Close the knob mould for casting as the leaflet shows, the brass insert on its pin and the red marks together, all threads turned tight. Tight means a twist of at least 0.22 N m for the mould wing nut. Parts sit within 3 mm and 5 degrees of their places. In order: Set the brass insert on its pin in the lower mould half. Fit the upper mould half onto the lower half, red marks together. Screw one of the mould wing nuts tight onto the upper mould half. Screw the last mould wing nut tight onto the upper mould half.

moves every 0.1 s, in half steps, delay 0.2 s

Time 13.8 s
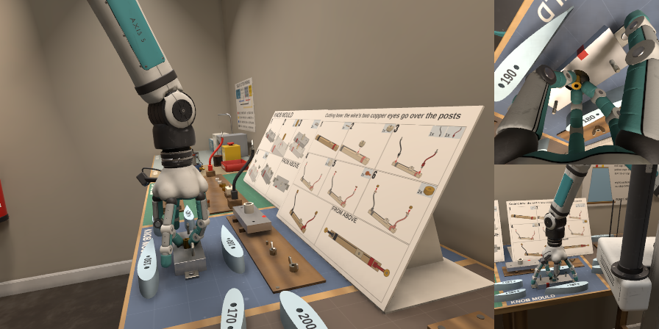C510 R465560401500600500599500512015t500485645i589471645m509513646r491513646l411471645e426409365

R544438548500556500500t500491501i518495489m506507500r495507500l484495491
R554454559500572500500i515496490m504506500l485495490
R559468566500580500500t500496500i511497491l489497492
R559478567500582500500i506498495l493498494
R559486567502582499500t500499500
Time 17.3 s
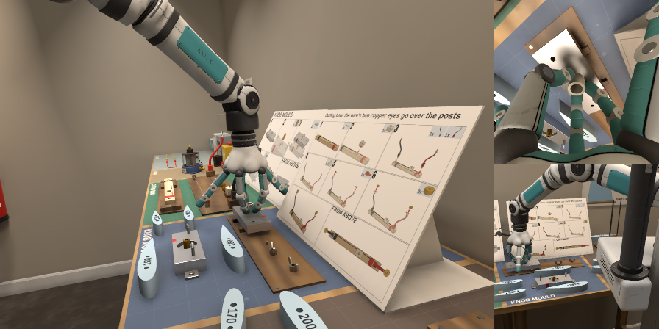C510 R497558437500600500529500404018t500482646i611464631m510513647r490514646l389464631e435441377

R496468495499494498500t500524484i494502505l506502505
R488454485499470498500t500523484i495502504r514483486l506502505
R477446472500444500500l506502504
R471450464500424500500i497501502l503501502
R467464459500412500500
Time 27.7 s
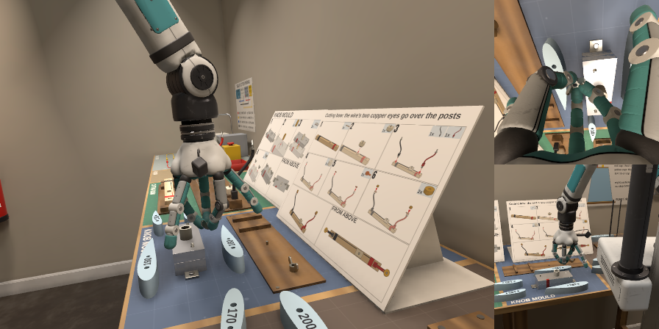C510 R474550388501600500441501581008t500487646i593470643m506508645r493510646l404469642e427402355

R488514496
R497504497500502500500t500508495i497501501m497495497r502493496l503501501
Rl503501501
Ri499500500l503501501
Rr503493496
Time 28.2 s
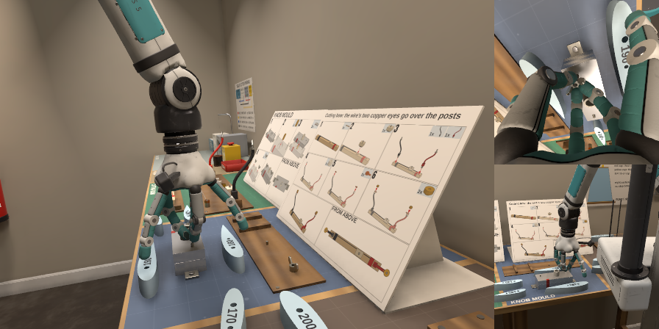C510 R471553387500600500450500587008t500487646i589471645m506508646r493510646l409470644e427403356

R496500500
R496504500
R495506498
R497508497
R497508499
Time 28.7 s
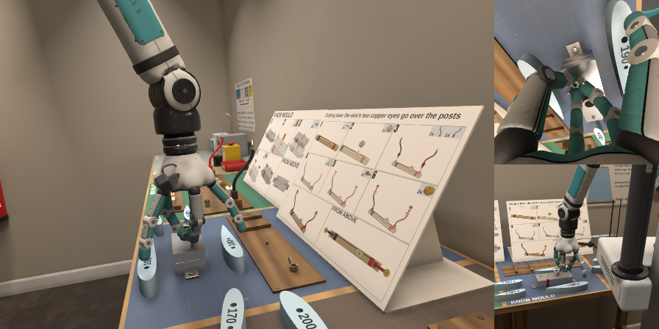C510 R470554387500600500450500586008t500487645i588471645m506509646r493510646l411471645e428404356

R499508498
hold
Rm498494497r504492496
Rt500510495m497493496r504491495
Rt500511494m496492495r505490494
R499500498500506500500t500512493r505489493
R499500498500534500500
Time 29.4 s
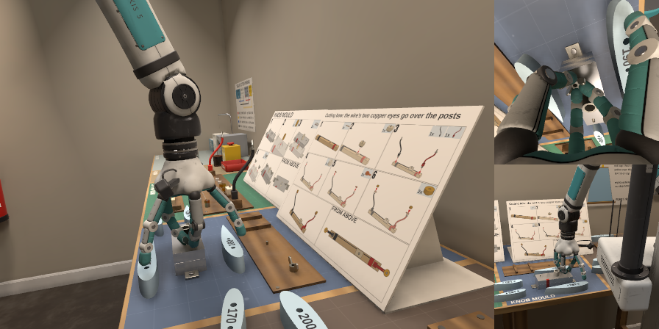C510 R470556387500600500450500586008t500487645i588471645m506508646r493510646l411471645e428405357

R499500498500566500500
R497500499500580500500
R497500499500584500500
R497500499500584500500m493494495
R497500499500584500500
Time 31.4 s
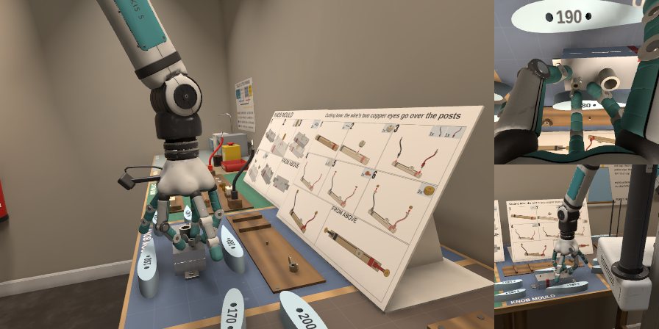C510 R470556388500600500567500574032t500477646i607465633m514519646r486519646l390464632e429405357

R499492532i503499498
R507496536l499500499
R526498531t500501500
R545498517
R547498489t500504499
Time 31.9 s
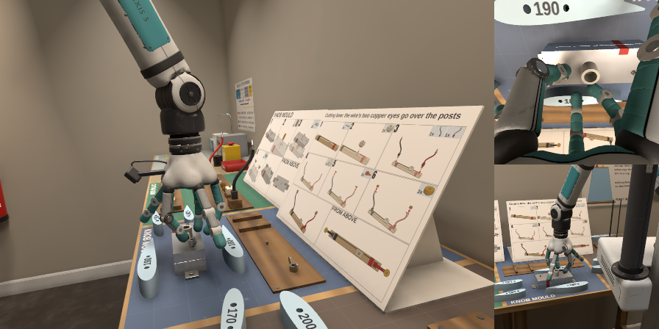C510 R472555395500600500567500574033t500474647i613463629m514519646r486519646l388464630e427406360

R535498461l498499498
R504498447t500504498
R473500450
R452500475t500497501
R446500503t500495502
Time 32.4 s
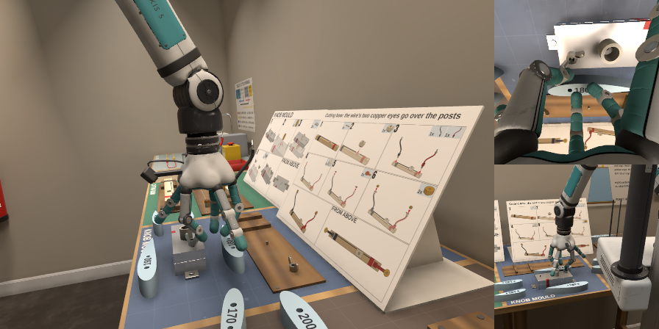C510 R479555389500600500567500574029t500481645i612463630m514519646r486519646l387463630e431408357

R461500532t500494503
R486500548t500495502
R521500544t500498501
R543498524
R548498493t500503499
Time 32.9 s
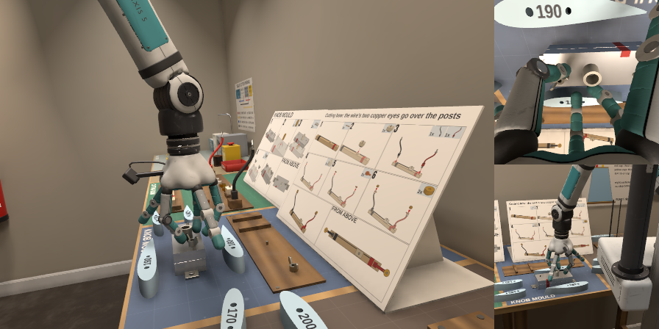C510 R471555395500600500567500574034t500473648i612463630m514519646r486519646l387463629e427406360

R539498466t500505498
R511498449t500505498
R480498448t500502500
R456500467t500499501
R445500495t500497502
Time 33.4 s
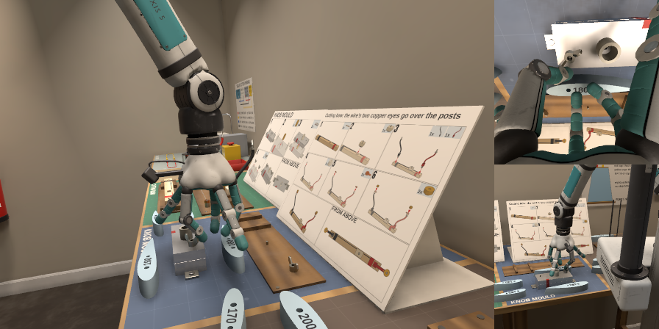C510 R478555389500600500567500574029t500480645i612463630m514519646r486519646l387463629e431407356

R457500527t500495502
R479500546t500495502
R511500545t500497500
R537498531
R549498499t500503499
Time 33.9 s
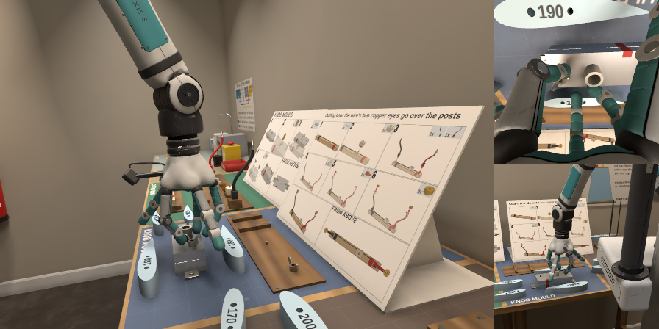C510 R471555394500600500567500574034t500473648i612463630m514519646r486519646l387463629e428406360

R543498471
R518498451t500506498
R490498444t500503499
R460498462
R443500491t500497501
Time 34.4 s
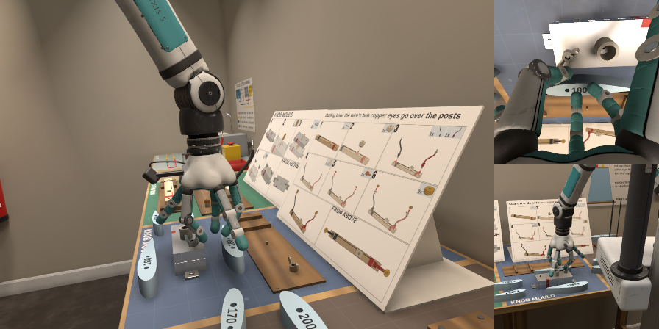C510 R479555389500600500567500574030t500480645i612463630m514519646r486519646l387463629e431408357

R451500523
R473500542t500495502
R507498547
R533498537
R547498506
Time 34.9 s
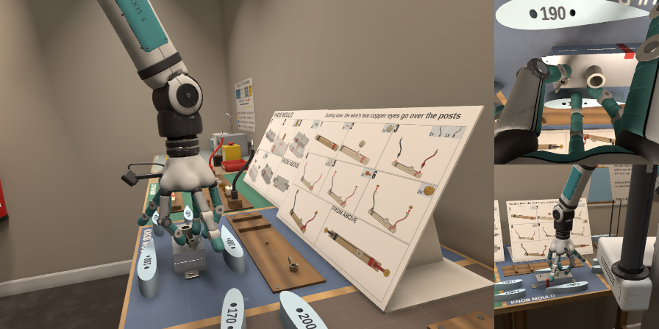C510 R471555395500600500567500574034t500473648i612463630m514519646r486519646l387463629e428407360

R547498476t500504498
R524498455t500505498
R495498446t500503499
R466500460
R449500483
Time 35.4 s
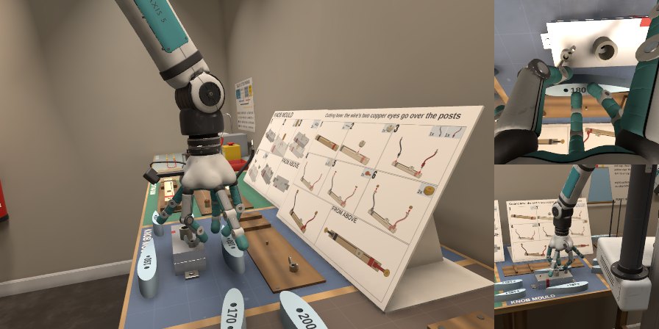C510 R479555390500600500567500574030t500479645i612463630m514519646r486519646l387463629e431408357

R455500506t500496502
R474500521t500495502
R488498526
R499498526t500498501
R505498524
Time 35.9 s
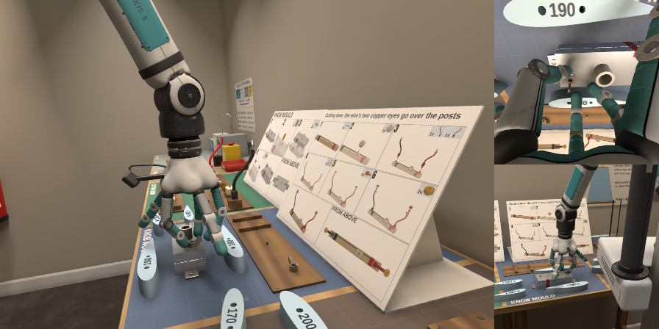C510 R471556391500600500567500574034t500473648i612463630m514519646r486519646l387463629e428406359

R509498524t500504499
R512500527t500508497
R514500527t500512496
R512500521t500517495
Rt500522493
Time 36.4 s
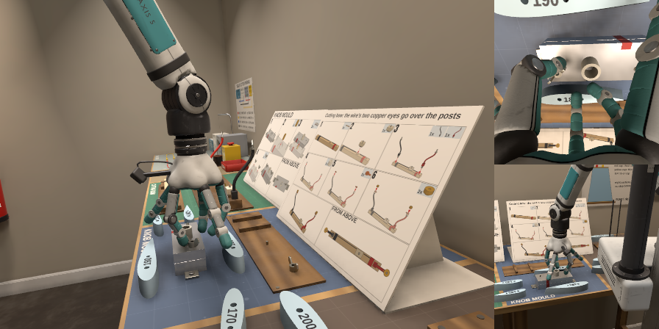C510 R473555396499600498566502575042t500461650i612463630m514519646r486519646l387463629e429409361

Rt500525492
Rt500528490
R504500509t500531489
R490498495t500532487
R477494483t500532486
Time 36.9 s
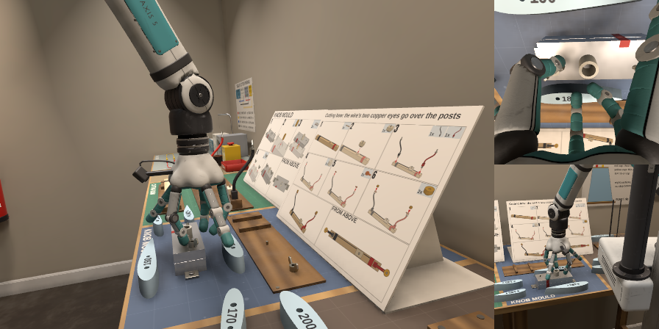C510 R473556396499600498566502575041t500462650i612463630m514519646r486519646l387463629e429409361

R483480489t500528486
R501464497t500511495r500500501
R541460489502512499500t500501500r500501500
R579468472502522499500t500499500i499500501m498495498r503496498l502501501
R600486460500528500500t500498501i497501502m496494497r504495497l503501503
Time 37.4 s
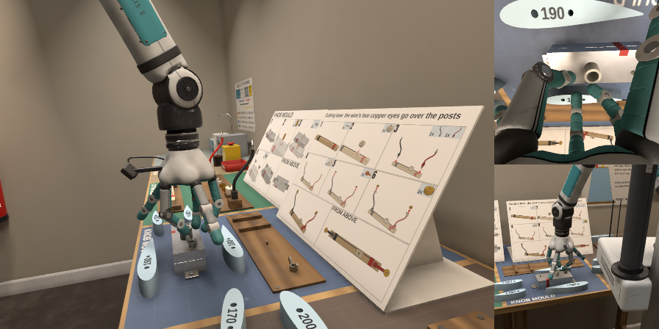C510 R473550392500600500569500572025t500487642i612463630m514520646r486520647l387463629e427404357

R608496457500530500500t500495503i500500499m500500501r500500501l500500499
R608500457500530500500m501502501r499502501
R606504458499530498500t500503499i500500501m498497499r502497499l499500499
R602512459499528498500t500498501i502499499m500500501r500500501l497499497
R593520463499526498500t500502499i501500500m499498499r501498499
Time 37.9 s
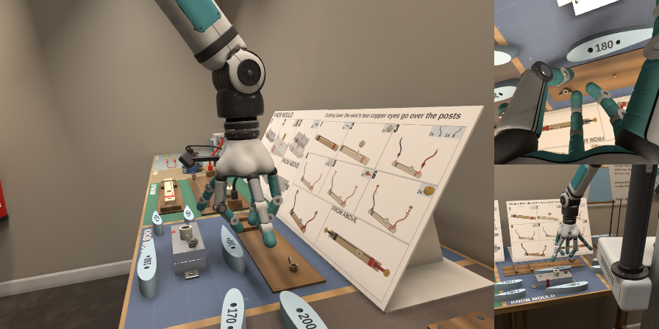C510 R503550381499600500586501550025t500481646i612464630m513517646r488517646l391465633e440413350

R563524474501518497500t500496501i501500499m501501501r499501501
R529524487501508497500t500498501
R509514495
Ri503499497
hold
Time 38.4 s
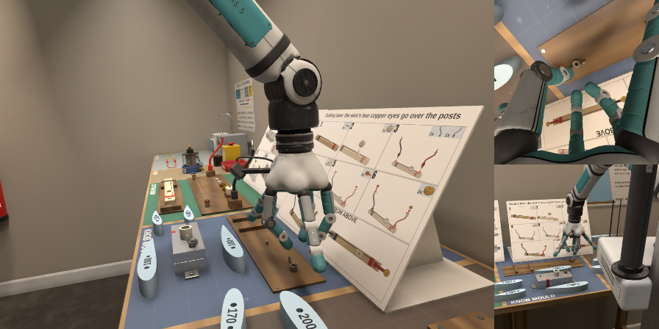C510 R518556375500600500593500538025t500479646i610464632m512517646r488517646l391465633e448424347

hold
R488512502i502499498
R478528504
R481532501
R493528498
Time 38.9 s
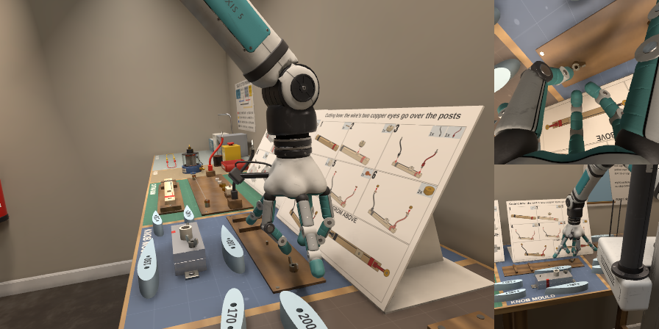C510 R516559376500600500593500538026t500479647i613463629m512517646r488517646l391465633e448425348

R497524499
R499518498
R499510496
R497506497t500502500m500500501r500499501
R497504499t500505500m498497501r502497501
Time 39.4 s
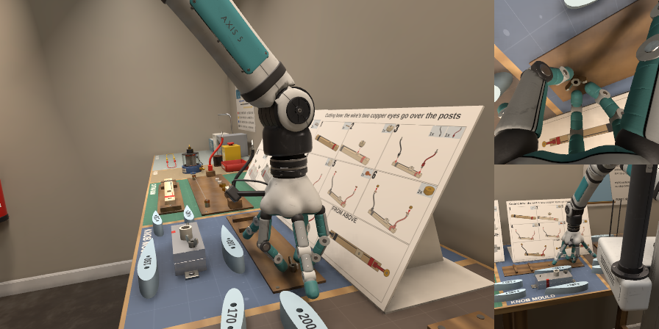C510 R515565376500600500593500538026t500479647i613463629m512517646r488517646l391465633e449429348

Rt500505500r503496500
Rt500505500m497496500r504496500
R497502497t500505500m496495500r504495500
Rt500505500r503496500
R497502497t500505500m496495500r503495500
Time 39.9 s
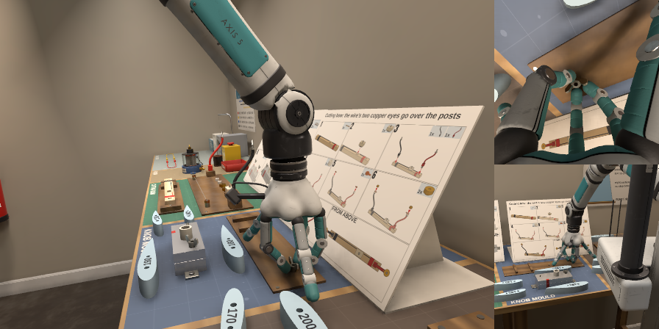C510 R515566376500600500593500538016t500485647i613463629m510513647r491513647l391465633e449429349

Rt500502499i499500500m498498499r501498499
Rt500507496i498501502m496495496r504495496l498499498
Rt500512492i496502504m493491493r507491493l501500501
Rt500515491i494502505m492489492r508489492l504501503
R497500497t500514491i493502506l506502505
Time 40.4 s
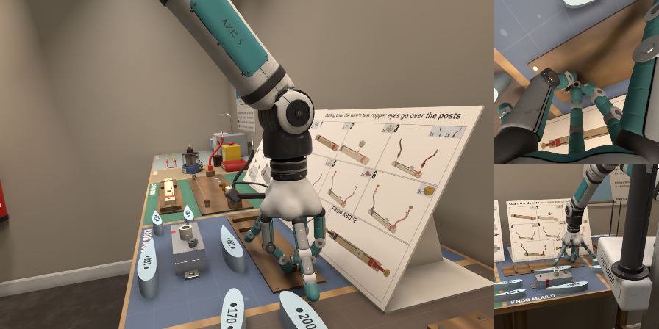C510 R515566376500600500593500538009t500488647i610464632m508511647r492510647l391465633e449429349

R497488497t500513492i493502505l506502505
R496474500500498500500i494502505l506502505
R484452508500484500500
R465440520500466500500i495502503
R448444537500444500500i497501502
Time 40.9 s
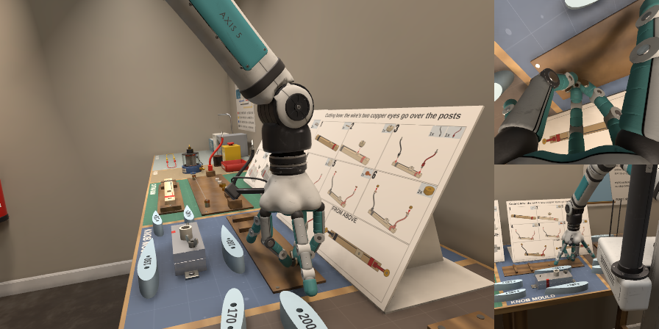C510 R514561377500600500590500543008t500489646i601467639m507510647r492510646l399467640e447425349

R434458546498426501500
R427470551498420501500i497501502r508490493
R425478552501418502500i498501501
R425484552501416502500
R425488552500416500500
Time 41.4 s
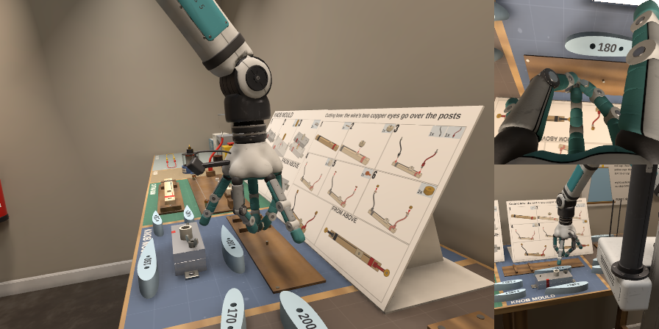C510 R496550390500600500544500590008t500489646i596469642m507510647r492510646l400467640e437412354

R423492552500418500500i498500501r509491493
R423494552501418502500
R425498552501416502500
R427502551500418500500
R432508547500426500500
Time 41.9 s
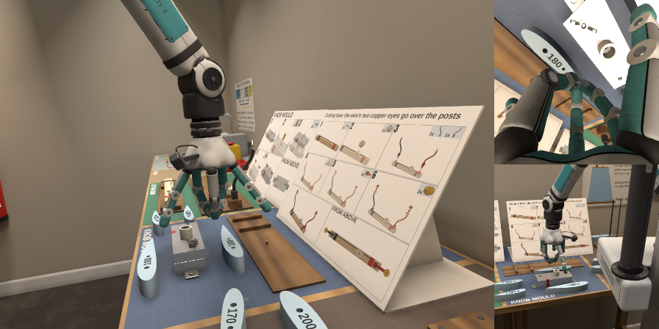C510 R476549405500600500466500594008t500489646i594469643m508510647r493510646l400467640e426407363

R442512539501438502500
R463516522501460502500
R482516509502480499500
R493510503
hold
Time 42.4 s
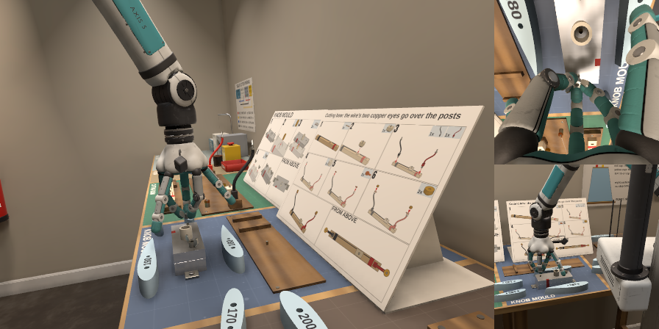C510 R464553414500600500426500567008t500489646i594469643m508510647r493510646l400467640e422409369

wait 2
R499500498
R499502498
R499504498
R499504498
R499504498
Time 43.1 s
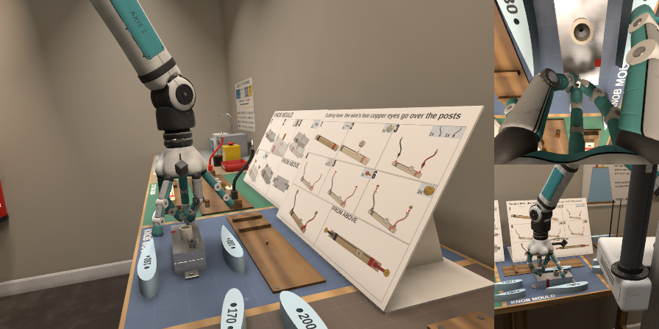C510 R464554415500600500426500567008t500489646i594469643m508510647r493510646l400467640e422409369

R499504498
R499506496
R499506498
R499504498
R497498499
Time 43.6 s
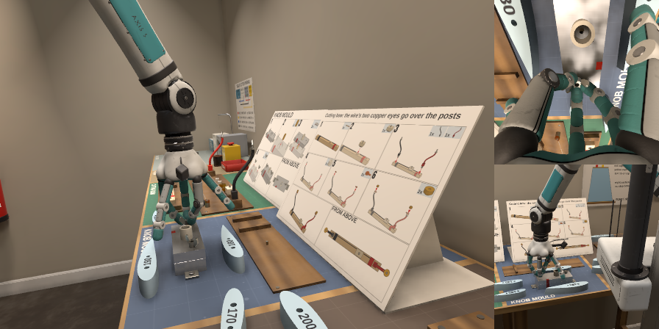C510 R464556414500600500426500567008t500489646i594469643m508510647r493510646l400467640e423411370

Ri499501500m492489492r507490493
hold
R499498498i498501501
Ri497501501
hold
R499498498500522500500
R499498498500564500500
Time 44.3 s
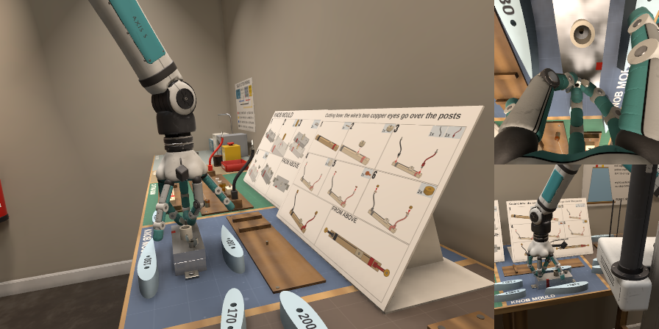C510 R464556415500600500426500567008t500489646i591471644m508510646r493510646l400467640e423411370

R497498499500592500500
R497498499500602500500i499500500m490490492r505490494
R497498499500602500500
R497498499500602500500
R497498499500602500500
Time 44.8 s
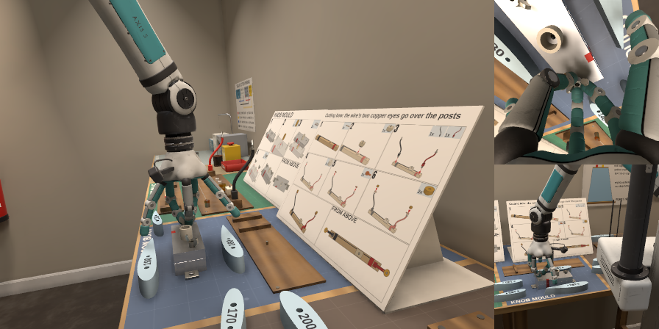C510 R464556414500600500487500599008t500488646i589471645m509510646r494510646l400468640e423411370

R497498499502602499500
R497498499502592499500t500509495m494493495r504493496
R497496499500556500500t500503499m498498499r501498499
Rt500499500m501500500r500501500
Rm501501500
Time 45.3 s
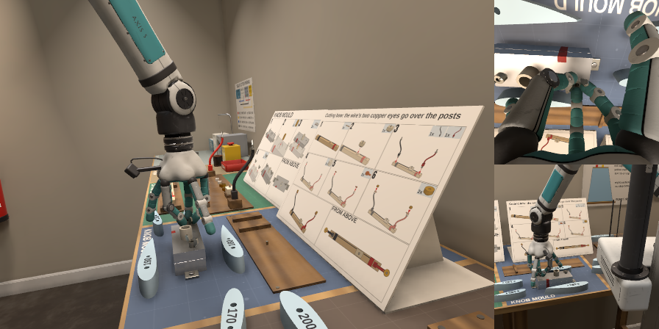C510 R464556414500600500569500572009t500488647i588471645m508510646r493510646l400467640e422410370

Rt500500499r500500499
Rt500500499m501501499r500501499
Rt500497500i503499499m502503500r498503500l498499499
Rt500492499i510497495m504506500r495506500l494498496
Rt500489499i516495491m505508500r494507500l494498495
Rt500493500m503506500
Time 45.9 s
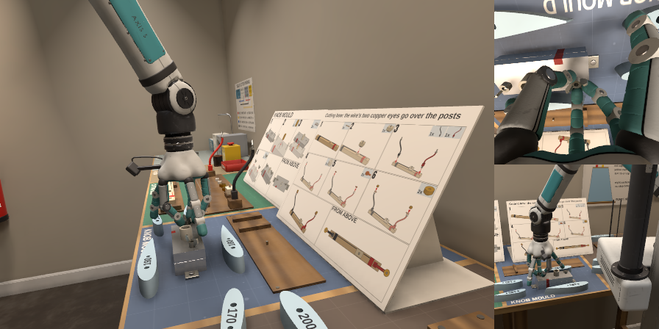C510 R464556415500600500572500570016t500484647i590471644m510512646r491513646l399467639e422410370

Ri512496492l493498494
R498496501i510497492l493498494
R497494514l494498495
R497494527
R503496535i504499496
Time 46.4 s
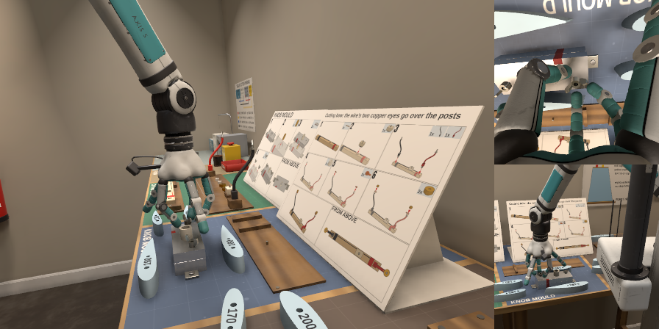C510 R464555416500600500572500570032t500476647i610464632m514519646r486519646l389464631e422411371

R511498536i504499496
R531498525
R546498508
R544498481t500504498
R529498457l500500499
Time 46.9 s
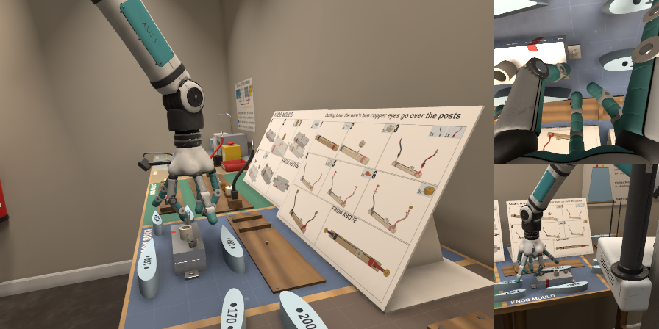C510 R470555423500600499572501570034t500473648i610465632m514519646r486519646l388463630e424416373

R497498448t500503499
R467498452l499500499
R450498480
R447500511500500500500t500496502l498499498
R467500536t500495502l496499497
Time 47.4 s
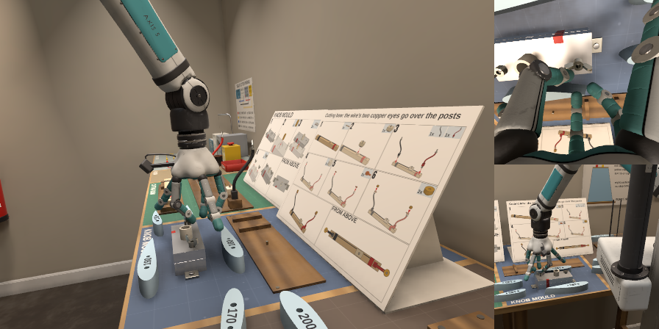C510 R469555414500600500572500570029t500481644i610465632m514519646r486519646l390464632e425412369

R493500550t500495502
R524500540l498499498
R546498519t500501500
R548498486t500503499
R534498459t500505499
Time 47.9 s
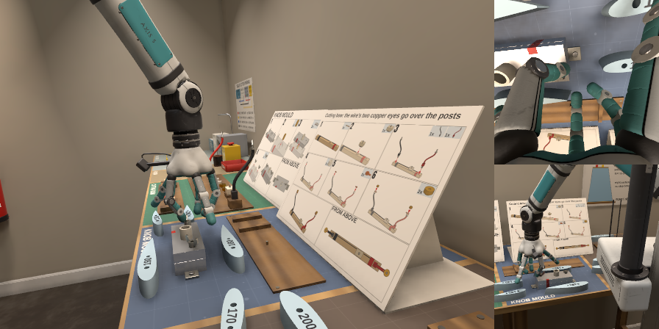C510 R467555424500600499572501570035t500472648i610465632m514519646r486519646l387463629e423415373

R504498447t500505498
R473498450t500502500
R452500473t500499501
R446500503t500497501
R461500532t500495502
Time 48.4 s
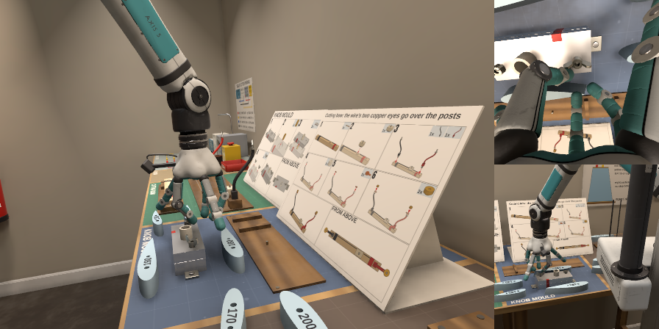C510 R468555415500600500572500570029t500481645i610465632m514519646r486519646l387463629e424412369

R486500548t500495501
R519500544t500498501
R542498527
R547498493t500503499
R538498464t500505498
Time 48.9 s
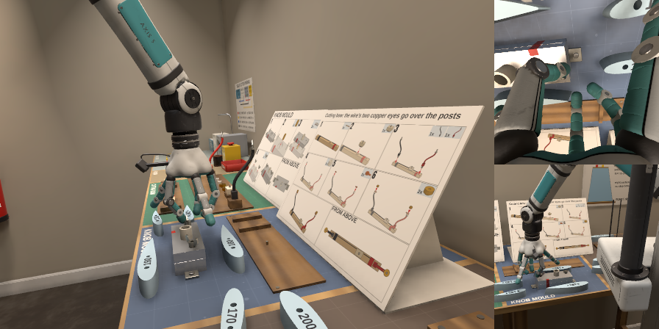C510 R467556423500600499572501570035t500472648i610465632m514519646r486519646l387463629e423414373

R511496449t500505498
R480498448
R456500467
R445500497t500497501
R455500528t500496501
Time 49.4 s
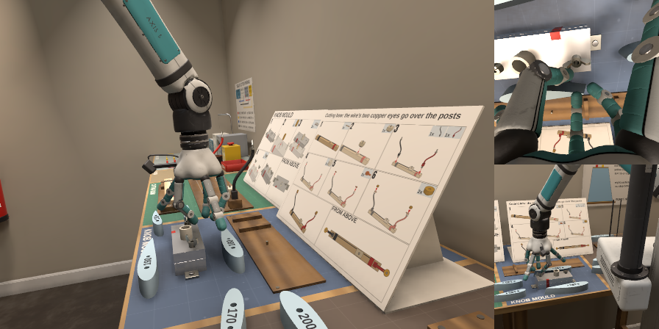C510 R471555415500600500572500570029t500480645i610465632m514519646r486519646l387463629e426413369

R479500546t500495501
R511498547t500497501
R538498533
R549498501t500503500
R543498471
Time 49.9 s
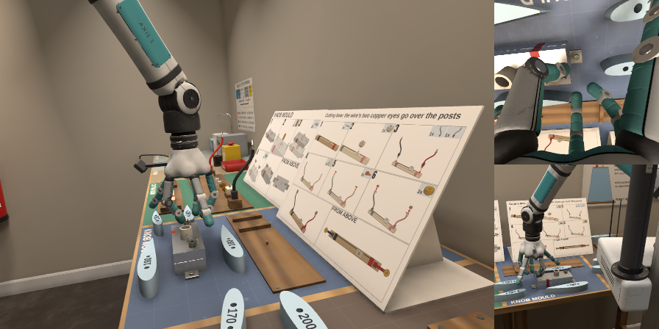C510 R468556424500600499572501570035t500471648i610465632m514519646r486519646l387463629e423416374

R518498451t500505498
R489498447t500503499
R461498463
R449498489t500498501
R457500512t500496502
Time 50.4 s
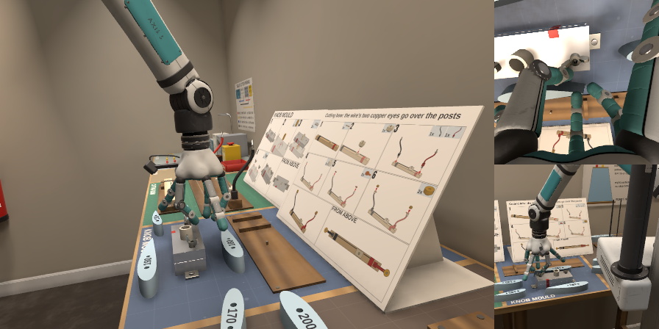C510 R470555415500600500572500570029t500480645i610465632m514519646r486519646l387463629e425412369

R477500524t500495502
R491500527t500495501
R501498525t500498500
R509498524
R514498525t500505499
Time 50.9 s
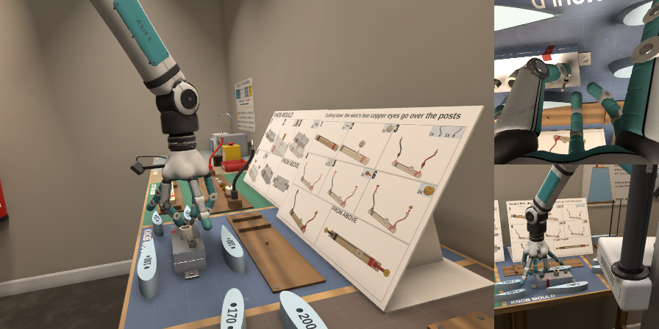C510 R465556419500600499571501570035t500471648i610465632m514519646r486519646l387463629e423413372

R514498527t500509498
R516498526t500513496
Rt500517495
R510500515t500522493
Rt500525491
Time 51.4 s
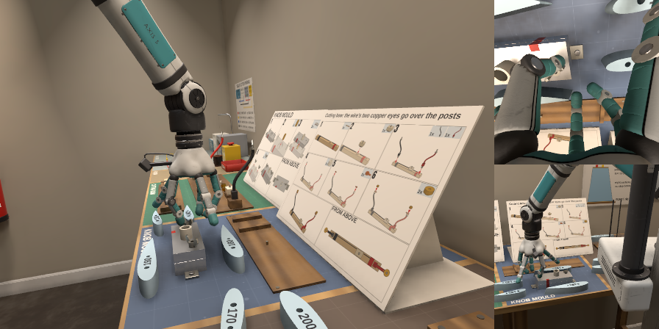C510 R467556423499600498571502570042t500461651i610465632m514519646r486519646l387463629e424416374

Rt500528490
R504498509t500531489
R488498496t500532487
R476494488t500532486
R482484492t500528486
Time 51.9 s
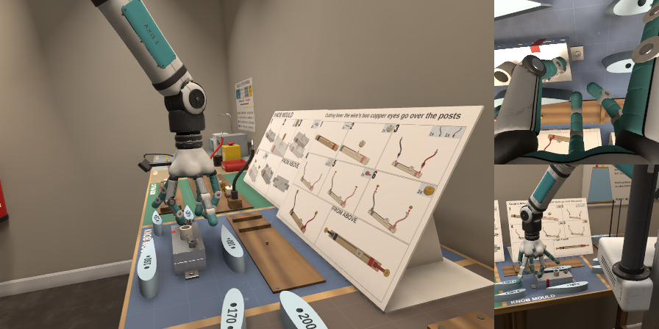C510 R466556421499600498571502570036t500470649i610465632m514519646r486519646l387463629e423415373

R494466502t500518489m501502500r499502500
R502440506t500509492i504498496m504505500r496505500
R506420504t500500495m505508500r495507500
R499410496t500478506i503499497m507509500r493509500
R497402497t500474509i501500499m505508501r495508501
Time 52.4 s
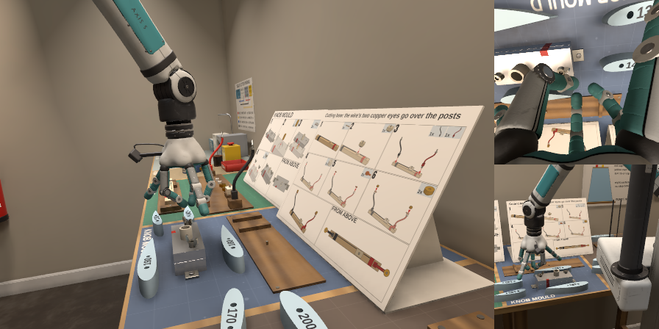C510 R464545421500600500572500570029t500490637i612464630m517523646r483523646l387463629e419406369

R497410497t500479507
R497428499m502502500
R499452498r499501500
R499472498i502499498
hold
